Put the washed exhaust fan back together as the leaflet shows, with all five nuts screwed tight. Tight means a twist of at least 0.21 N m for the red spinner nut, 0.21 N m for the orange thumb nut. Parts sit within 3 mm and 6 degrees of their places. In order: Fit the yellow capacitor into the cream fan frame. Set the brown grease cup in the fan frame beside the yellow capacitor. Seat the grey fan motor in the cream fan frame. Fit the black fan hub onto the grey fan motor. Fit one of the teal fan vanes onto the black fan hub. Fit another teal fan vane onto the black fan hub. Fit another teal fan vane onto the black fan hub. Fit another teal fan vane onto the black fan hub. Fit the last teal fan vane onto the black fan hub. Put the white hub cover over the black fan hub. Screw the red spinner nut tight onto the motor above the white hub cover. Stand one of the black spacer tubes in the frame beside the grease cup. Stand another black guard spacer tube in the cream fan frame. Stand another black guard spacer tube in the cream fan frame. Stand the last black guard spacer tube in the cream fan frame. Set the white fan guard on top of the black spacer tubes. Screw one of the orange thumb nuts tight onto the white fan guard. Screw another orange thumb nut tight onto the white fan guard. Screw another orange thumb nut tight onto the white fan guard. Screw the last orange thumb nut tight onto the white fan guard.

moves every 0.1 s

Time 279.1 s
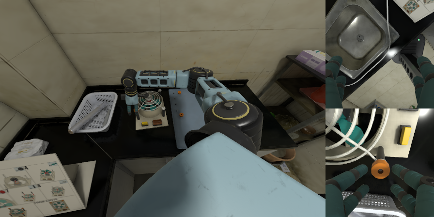C551 R455631353486599496523500403037t519474631i519527631m481526631r481474631e538572344 L401567189500600500566500575112t519566631i519434631m481434631r481566631e430548128 E452551

hold
Rt500511500i500488500m500488500r500511500
hold
Rt500503500i500497500m500498500r500502500
Rt500505498i500489496m500490496r500509497
Rt500515493i500475488m500478489r500522490
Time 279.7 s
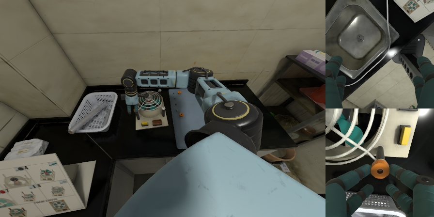C551 R455631353486599496523500403023t519481631i519520631m481517631r481482630e538572344 L401567189500600500566500575112t519566631i519434631m481434631r481566631e430548128 E452551

Rt500523488i500464479m500467480r500533481
R500499500500505501500t500521490i500465480m500476485r500525485
R500499501500516501500t500523489i500463479m500479487r500521487
R500499503500531500500e500499500
R500499506500546500500
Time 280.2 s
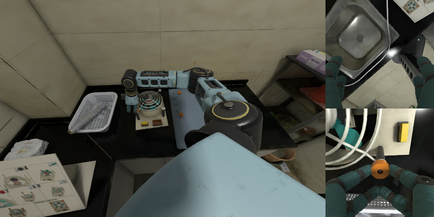C551 R454631353485599499506500400019t519483629i519519631m481504625r481494626e538572344 L401567189500600500566500575112t519566631i519434631m481434631r481566631e430548127 E452551

R501499508500556500500
R503499508501561500500
R505499508501563500500
R506499507500564500500
R507499506500564500500e493501500
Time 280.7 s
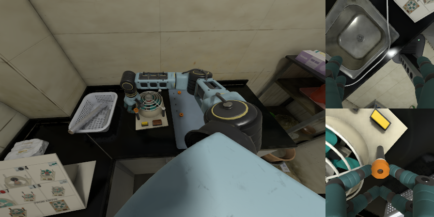C551 R456632357490599511426500433019t519483629i519519631m481504626r481494626e538574344 L401567189500600500566500575112t519566631i519434631m481434631r481566631e430548128 E452551

R508499504500564500500e493503499
R509499503500564500500e491504499
R509499501500564500500
R509499499500564500500
R509499498500564499500
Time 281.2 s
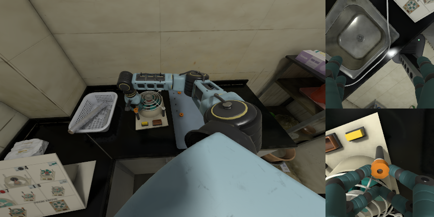C551 R460631358503599514403500523019t519483630i519518631m481504626r481494626e534576343 L401567189500600500566500575112t519566631i519434631m481434631r481566631e430548128 E452551

R508499496500564499500
R508499495500564500500
R506499493500564500500
R505499491500564500500e494506497
R503499491500557499500
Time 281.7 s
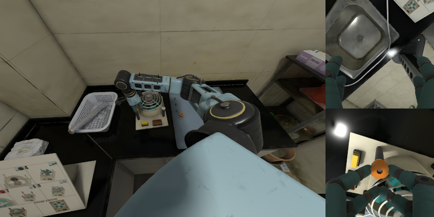C551 R463631356513599507455500589019t519483630i519518631m481504626r481494626e531580342 L401567189500600500566500575112t519566631i519434631m481434631r481566631e430548128 E452551

R502499494500545500500
R501499496500534500500
R501499497500528500500
R500499497500527500500
R500499496500526500500
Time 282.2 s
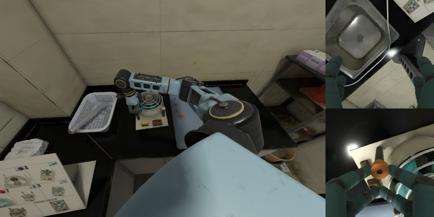C551 R463631353515599497518500598019t518482630i519518630m481504626r481494626e530582340 L401567189500600500566500575112t519566631i519434631m481434631r481566631e431548128 E452551

R500499497500524500500
R500499498500520500500
R500499499500514500500
R501499499500508500500
hold
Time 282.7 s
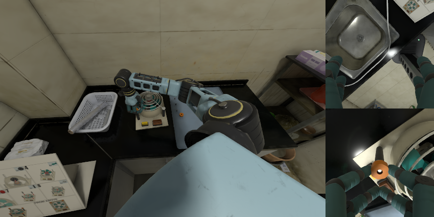C551 R463631352514599494542500591019t518482630i519518631m481504626r481494626e530583340 L401567189500600500566500575112t519566631i519434631m481434631r481566631e431548128 E452551

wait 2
R501499500t501518493i500472486m500484491r500517491
Rt500506498i500490496m500494497r500506497
Rt500499500i500501500m500501500r500499500
Rt500497500i500503500m500503500r500497500
Rt500496500i500505500m500504500r500496500
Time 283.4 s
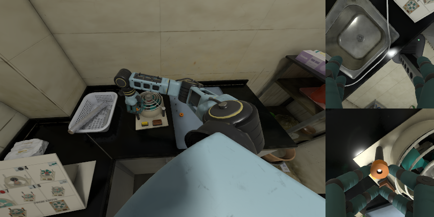C551 R463631352514599493543500590026t517479630i519521631m481507626r481492627e530583340 L401567189500600500566500575112t519566631i519434631m481434631r481566631e431548128 E452551

Rt501492500i500508500m500514503r500487502
Ri500506500m500516504r500486503
Rt501497500i500503500m500514503r500487503
Rm500509502r500492502
Rr500495501
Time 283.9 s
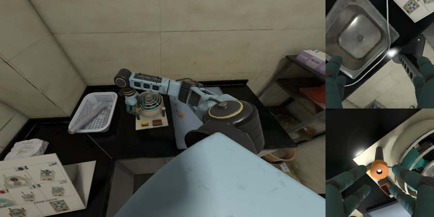C551 R463631352514599493544500590038t518473630i519527631m481524630r481476630e530583340 L401567189500600500566500575112t519566631i519434631m481434631r481566631e431548128 E452551

Rm500503501r500497501
Rt500501501
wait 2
R502491500
R504483500m500501500e505489505
R515478501500497501500e515483509
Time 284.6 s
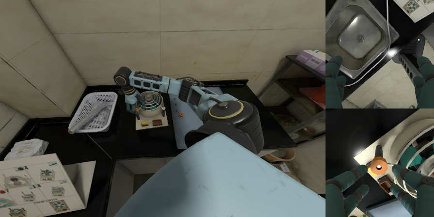C551 R463628352514599493544500590037t518474631i519527631m481526631r481474631e530582340 L401567189500600500566500575112t519566631i519434631m481434631r481566631e431548128 E452551

R528479503500494500500e527482509
R545486505500491500500
R558492508500488500500
R568499509499486500500
R572504509499485499500
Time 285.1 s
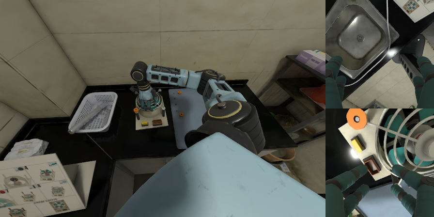C551 R485624355513599496529500596037t518474631i519527631m481526631r481474631e549574342 L401567189500600500566500575112t519566631i519434631m481434631r481566631e430548128 E452551

R573508509499484499500
R573512508499484499500
R573515508499484499500
R572518508500485499500
R569521508500486500500
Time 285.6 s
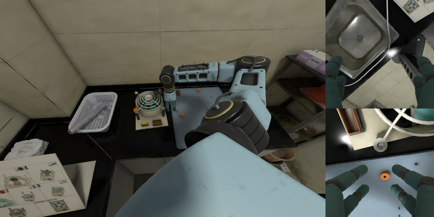C551 R516630359515599499505500600037t518474631i519527631m481526631r481474631e575555335 L401567189500600500566500575112t519566631i519434631m481434631r481566631e430548128 E452551

R564524508500486500500
R554527507500488500500
R542529505500491500500
R526527502
R513523501500498499500
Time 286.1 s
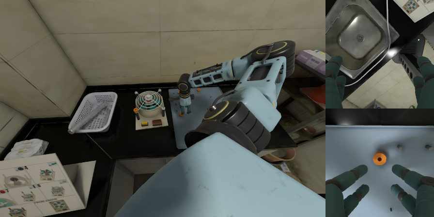C551 R535642362514599501491500600037t518474631i519527631m481526631r481474631e581543330 L401567189500600500566500575112t519566631i519434631m481434631r481566631e430548128 E452551

R504514500
hold
hold
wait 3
R500500499
R499500499
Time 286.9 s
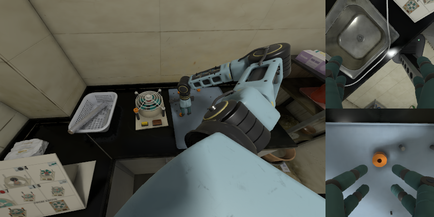C551 R536645362515599501491500600037t518474631i519527631m481526631r481474631e581545330 L401567189500600500566500575112t519566631i519434631m481434631r481566631e430548128 E452551

hold
hold
hold
R501504499500503501500
R502509498500506500500
R502517498500506500500
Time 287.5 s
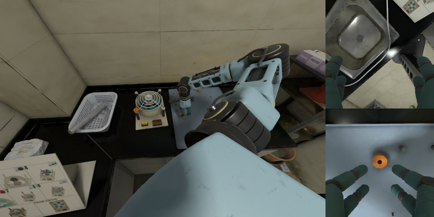C551 R536646361515599501494500600037t518474631i519527631m481526631r481474631e580546331 L401567189500600500566500575112t519566631i519434631m481434631r481566631e430548128 E452551

R501521499
R500519500
R500513500
hold
R500502499
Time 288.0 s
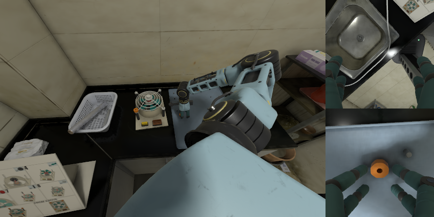C551 R536653361515599500497500600037t518474631i519527631m481526631r481474631e579550332 L401567189500600500566500575112t519566631i519434631m481434631r481566631e430548128 E452551

hold
hold
Rt500512499i500489500m500489500r500511500
hold
Rt500506500i500490500m500490500r500510500
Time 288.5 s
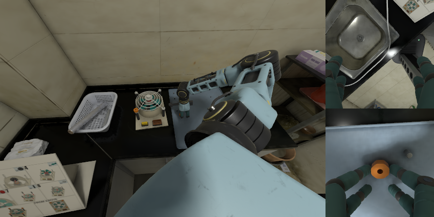C551 R536653361515599500497500600023t518482631i519521631m481520631r481481631e579551332 L401567189500600500566500575112t519566631i519434631m481434631r481566631e430548128 E452551

Rt500499500i500501500
Rt500506498i500492497m500494498r500506498
Rt500516494i500478491m500482492r500518492
Rt500523489i500467483m500472484r500528484
Rt500522489i500466482
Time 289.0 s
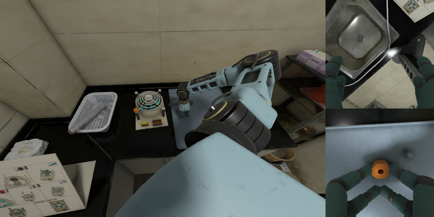C551 R536653361515599500497500600020t518484630i519520631m481506627r481495627e579551332 L401567189500600500566500575112t519566631i519434631m481434631r481566631e430548128 E452551

R500495499500499500500t500521491i500467483m500482489r500518489
R499486499500497500500t500519492i500468484m500483490r500517490
R497478499500489500500m500484491
R493475498500477500500i500469485r500516491
R489474497500463500500t500518492m500485491r500515491
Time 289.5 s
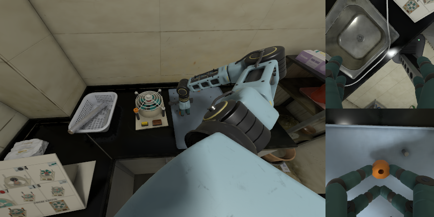C551 R534647361515599502485500599019t518484630i519520631m481506627r481495627e580547331 L401567189500600500566500575112t519566631i519434631m481434631r481566631e430548128 E452551

R485475497500452500500
R483476497500445500500t500518493i500470486m500485492r500515492
R482477497500441500500
R482478497500440500500
R482480496500439500500m500486492r500514492
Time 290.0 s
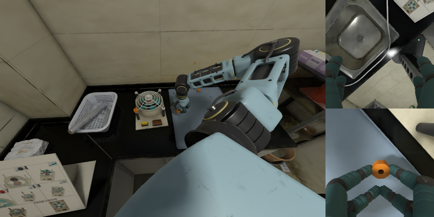C551 R527637360508599513418500557020t518484630i519520631m481506627r481495627e581540329 L401567189500600500566500575112t519566631i519434631m481434631r481566631e430548128 E452551

R482481497500439500500
R481483497499439500500t500517493i500472487m500487493r500513493
R482483498500439500500
R482484497500439500500
R482485498500439500500t500516494i500473488
